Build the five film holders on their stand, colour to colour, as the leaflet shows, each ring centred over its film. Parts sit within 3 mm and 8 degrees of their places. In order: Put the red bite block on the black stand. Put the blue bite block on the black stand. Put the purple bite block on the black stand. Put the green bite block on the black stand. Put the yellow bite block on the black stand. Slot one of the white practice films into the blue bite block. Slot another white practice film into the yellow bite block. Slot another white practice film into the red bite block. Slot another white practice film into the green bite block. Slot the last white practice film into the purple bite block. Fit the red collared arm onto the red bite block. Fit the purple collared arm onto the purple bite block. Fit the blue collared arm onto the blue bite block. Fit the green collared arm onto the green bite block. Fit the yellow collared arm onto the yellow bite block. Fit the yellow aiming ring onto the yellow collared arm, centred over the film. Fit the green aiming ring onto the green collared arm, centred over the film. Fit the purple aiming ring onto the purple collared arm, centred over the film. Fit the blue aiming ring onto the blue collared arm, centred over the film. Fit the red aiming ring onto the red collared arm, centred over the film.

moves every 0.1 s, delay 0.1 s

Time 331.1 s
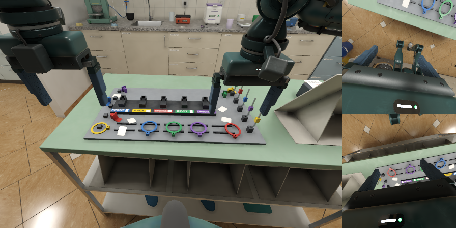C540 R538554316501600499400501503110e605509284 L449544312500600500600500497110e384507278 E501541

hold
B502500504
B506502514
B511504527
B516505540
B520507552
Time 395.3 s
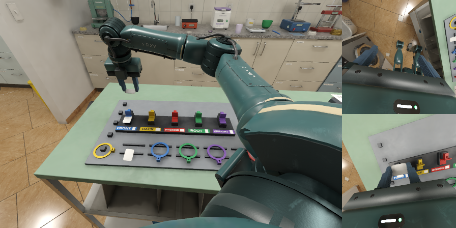C540 R465574374502598522600499492040e539532347 L403544253500600500573500568110e381508184 E457540

R537509471e542502496
R525524480498499500500
R513535489
R505540496
R501539499
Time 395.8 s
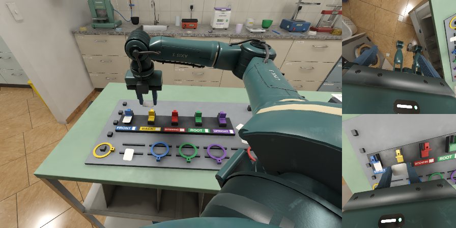C540 R479582363502598519600499495040e553534345 L403544253500600500573500568110e381507184 E457540

R500530499
R500520500
R500510500
R500503500
hold
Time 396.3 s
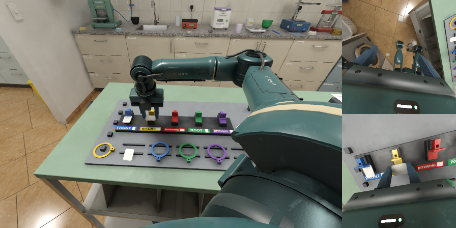C540 R479596362502598519600499495040e553539345 L403544253500600500573500568110e381507184 E457540

hold
R500505502
R499509503499500500500
R499509502
R500507501
R500505502
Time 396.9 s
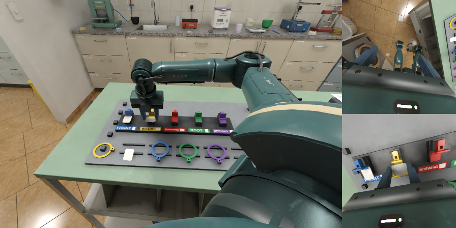C540 R479599363502598518600499495040e553540345 L403544253500600500573500568110e381507184 E457540

R500503503
R500502503
R500501504
R500500505501500500500
R500500505502500500500
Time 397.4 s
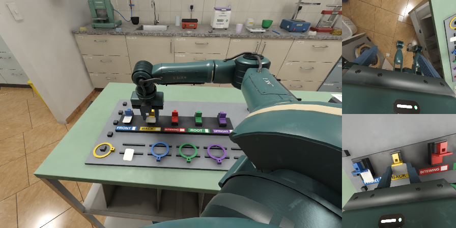C539 R479601365502598518600499495040e553541345 L403544253500600500573500568110e381507184 E457540

R501499503503500500500
R501499503503500500500
R500499503502500500500
hold
hold
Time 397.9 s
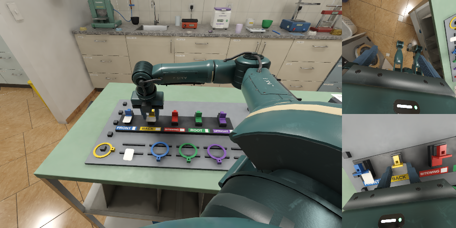C539 R479601366502598521600499495040e553541345 L403544253500600500573500568110e381507184 E457540

R500499503501500500516
hold
hold
hold
R500496499
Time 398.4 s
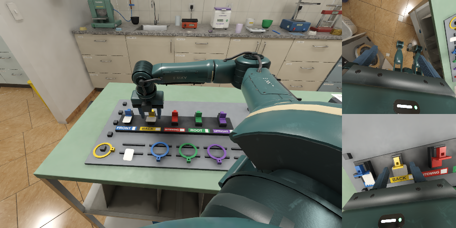C540 R479600366502598522600499495056e553541345 L403544253500600500573500568110e381507184 E457540

R501488499
R502477498499500500500
R503466495498500500500
R504460492497500500500
R505457490495500500500e503483499
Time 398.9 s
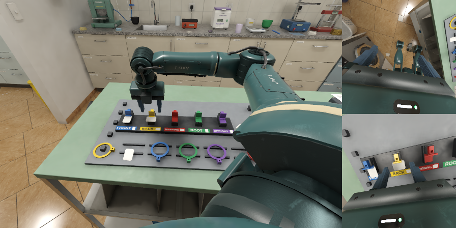C540 R480588365502598520600499495056e554538345 L403544253500600500573500568110e381507184 E457540

R506458489495500500500
R506461490496500500500
R505468492496500499500
R503476495497500499500
R501486497498500500500
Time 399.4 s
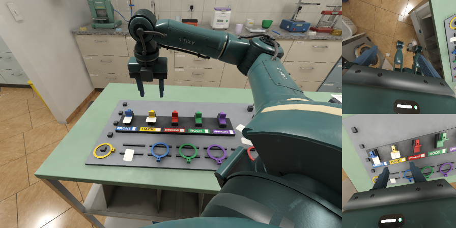C540 R483567359502599512600499495056e555530344 L403544253500600500573500568110e381508184 E457540

hold
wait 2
R500500500
B500500499
B501502493
B503505482
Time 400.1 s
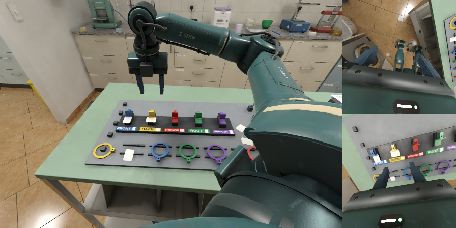C540 R483566359502599511600499495056e555530344 L403544253500600500573500568110e381508184 E457540

B505508468
B507511456
B509513446
B510515437
B511517431
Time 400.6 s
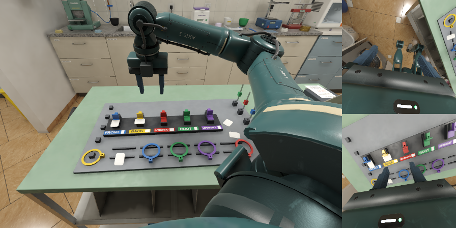C540 R483566359502599511600499495056e557530343 L403544253500600500573500568110e379508187 E457540

B511518428
B512518427
B512517428
B511516431
B510515437
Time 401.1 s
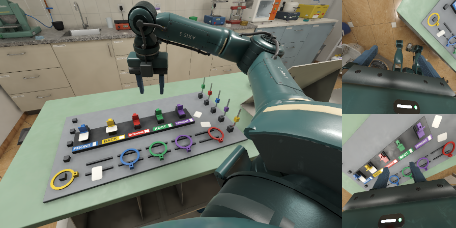C540 R483566359502599511600499495056e557530343 L403544253500600500573500568110e379508187 E457540

B508513446
B507511456
B505508468
B503505480
hold
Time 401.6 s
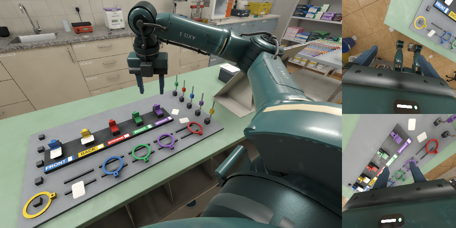C540 R483566359502599511600499495056e555530344 L403544253500600500573500568110e381508184 E457540

hold
hold
hold
R500501501500499500497
R502504504500495499497
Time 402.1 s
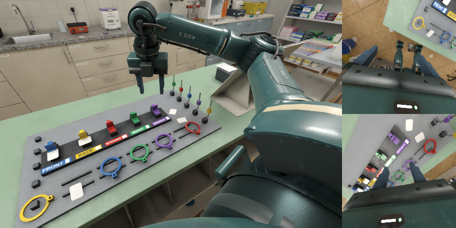C540 R483566359502599511600499495056e555530344 L403544253500600500573500568110e381508184 E457540

R505509508499489499500
R509515513498482498500
R512520518498475498500
R514525523497469498500
R517528526497465498500
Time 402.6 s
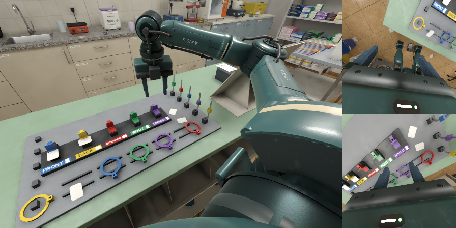C540 R487574366501600508596496529053e559534343 L403544253500600500573500568110e381508184 E457540

R517529527497463498500
R517529526497462498500
R517529526498462499500
R517529526498464499500
R514526522498469499500
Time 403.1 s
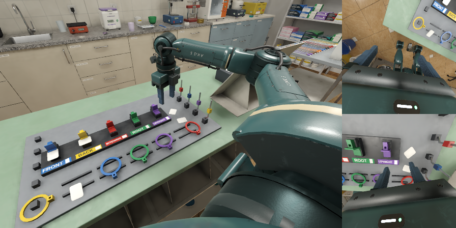C540 R497590380501600502554498584053e562539342 L403544253500600500573500568110e381508184 E457540

R510523517498475500500
R506519511499485500500
R503515505500493500500
R501508501
R500502500
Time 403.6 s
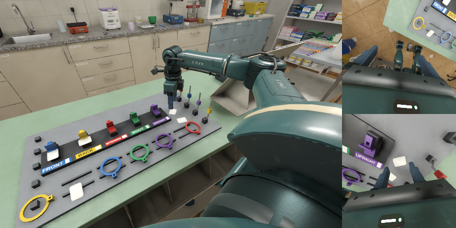C540 R502601387501600499525501597053e561541343 L403544253500600500573500568110e381508184 E457540

hold
hold
R501507500
R502514500e502500499
R501518500
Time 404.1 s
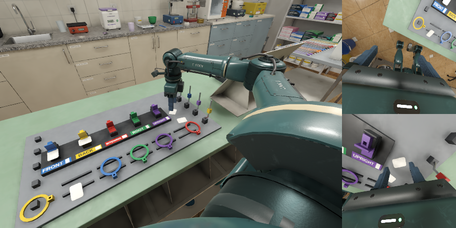C540 R502604387501600499524500597053e562542343 L403544253500600500573500568110e381508184 E457540

R500518501
R500515500
R500510500
R500505500
hold
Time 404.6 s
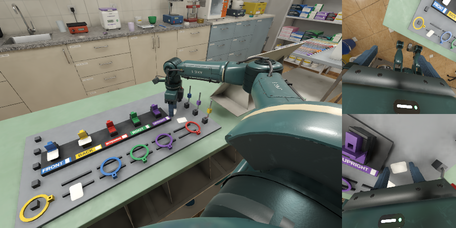C539 R502611387501600499524500597053e561544343 L403544253500600500573500568110e381508184 E457540

hold
R500501500500500501460
R500501500500500501460
R500502500500500500460
R500502500500500499460
R500500500
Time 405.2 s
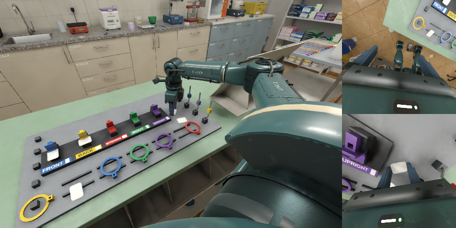C539 R502611387501600500524500597040e561544343 L403544253500600500573500568110e381508184 E457540

R500493500
R500482500
R500469500
R499461499
R494460495500502500500
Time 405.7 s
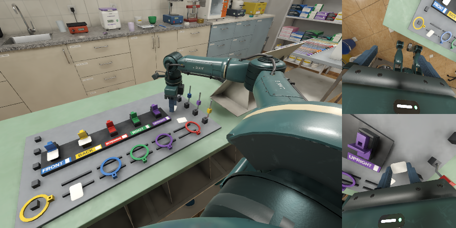C540 R502601387501600500524500597040e562540342 L403544253500600500573500568110e381508184 E457540

R486463489499505500500
R473473480499510499500
R461484473499515499500
R455494468499517499500e473496507
R453500466499518499500e470498506
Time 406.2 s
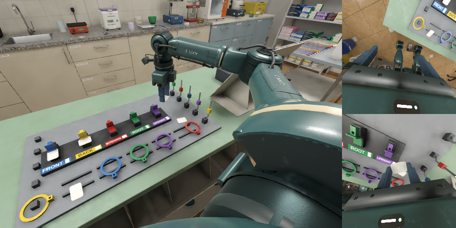C540 R488586377502600499542500591040e553537345 L403544253500600500573500568110e381508184 E457540

R451503465499519500500e465500506
R451503465499519500500
R452502465499518499500
R453503466499518499500
R455505468499518499500
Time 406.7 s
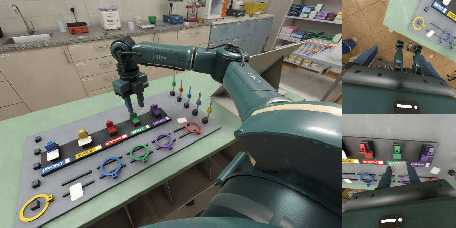C540 R463587360503600497568500573040e536537347 L403544253500600500573500568110e381508184 E457540

R460509472499516499500
R472517480499511500500
R484524489500506500500
R494523496
R499518499
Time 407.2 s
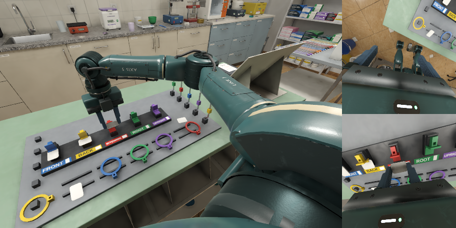C540 R445596347504600496584499554040e518542344 L403544253500600500573500568110e381508184 E457540

R500510500
hold
hold
hold
R500503500
R500505500499501499500
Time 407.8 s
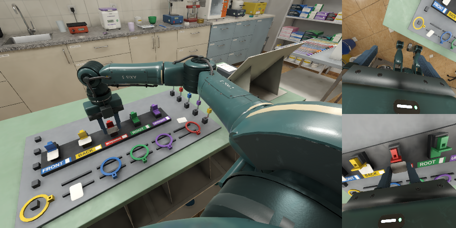C540 R445599347504600496584499554040e518543344 L403544253500600500573500568110e381508184 E457540

R500506500
R499506501
R499505501
R499503502
R498504503
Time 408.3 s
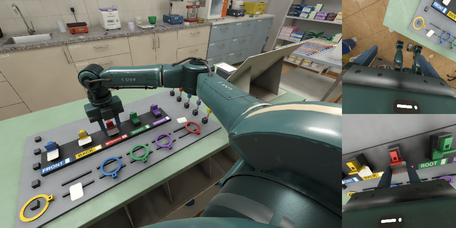C539 R444602347505600495585499553040e517544344 L403544253500600500573500568110e381508184 E457540

R497504505
R497503505501500500500
R498502505502500501500
R499502504502500501500
R499502503502500501500
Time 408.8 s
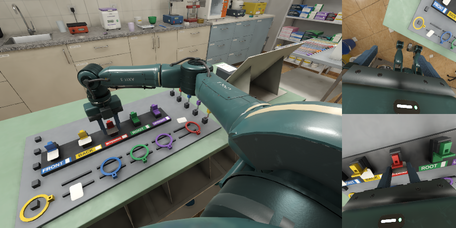C540 R443602349503600497584499553040e516544344 L403544253500600500573500568110e381508184 E457540

R499501502502500501500
hold
hold
R499501502500500500511
hold
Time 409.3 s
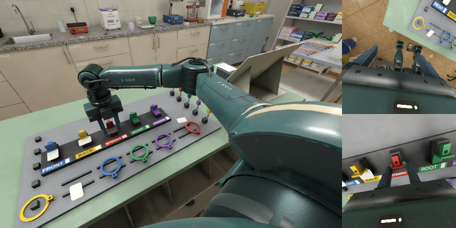C539 R443602349503600498584498554040e516544344 L403544253500600500573500568110e381508184 E457540

R500501501
hold
R500494500
R500485499
R499480492502500501500
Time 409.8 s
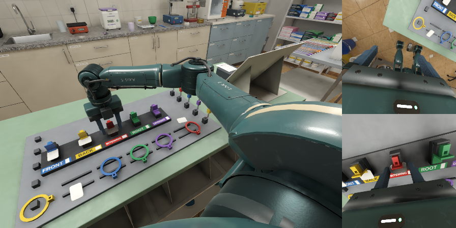C540 R443600349503600498584498554051e517543344 L403544253500600500573500568110e381508184 E457540

R497482480505501503500
R494488465508501505500
R492496452511501506500
R491503444512502507500e486497496
R490504441512502508500e478498493
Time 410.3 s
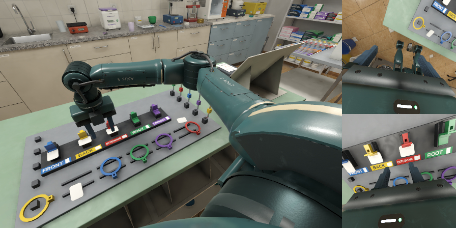C540 R440594335496599511585498552051e516540344 L403544253500600500573500568110e381508184 E457540

R490504441513502509500e469499489
R490504441513502509500
R491503446511502508500
R492503453509501506500
R494507466507501505500
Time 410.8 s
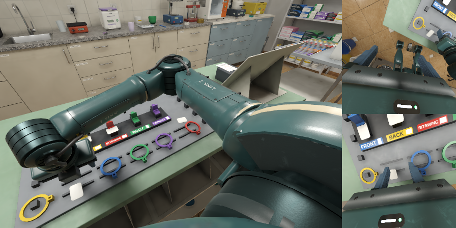C540 R435596303481592535587499549051e498540337 L403544253500600500573500568110e381508184 E457540

R495511482504501503500
R497511493502500501500
hold
hold
hold
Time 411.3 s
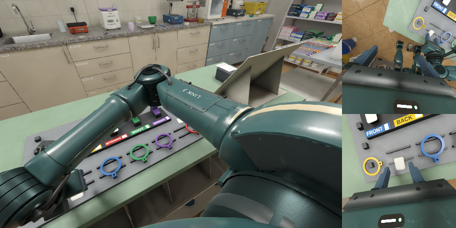C540 R432600293477587543587500549051e489542330 L403544253500600500573500568110e381508184 E457540

R499506503500500503493
R498513505501500506500
R498516506
R497517505
R497514504
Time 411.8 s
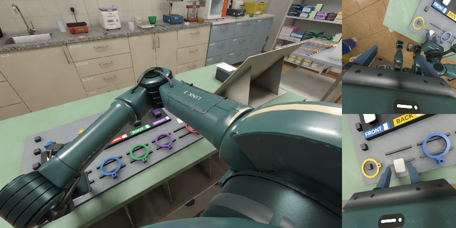C540 R431605295472586543587504549044e491546331 L403544253500600500573500568110e381508184 E457540

R497509503
R499504502
hold
hold
R500500500500500501460
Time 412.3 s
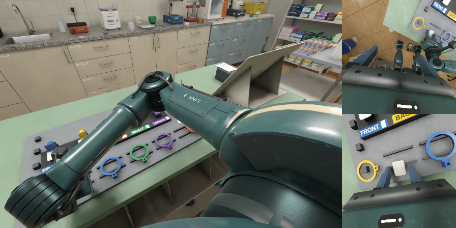C540 R431609296472586544587504549044e491547331 L403544253500600500573500568110e381508184 E457540

R500500500500500501460
R500501500500500500460
hold
hold
hold
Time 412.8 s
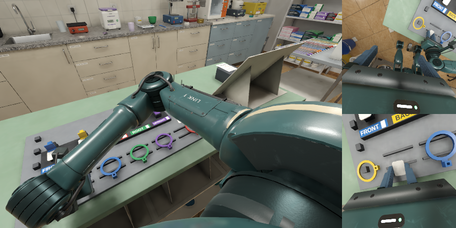C540 R431609296471585544587504549030e491547331 L403544253500600500573500568110e381508184 E457540

R500495500
R500487501
R504480508499499499500
R511479520497499498500
R518483532496499497500e534483522
